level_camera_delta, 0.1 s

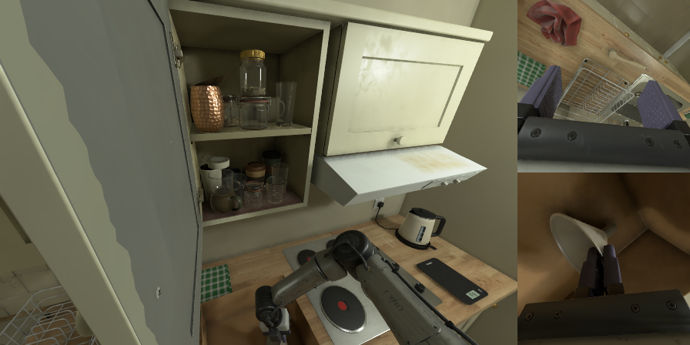R 80 770 341, 33 94 -4, 94 -33 -12, 5. L -427 417 -6, 0 100 0, -75 0 -66, 94. Base. Head -41 23. Camera 1779, 0 39 92, 100 0 0

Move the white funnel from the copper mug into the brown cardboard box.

R500508501500500500495 L500500500 B500500500
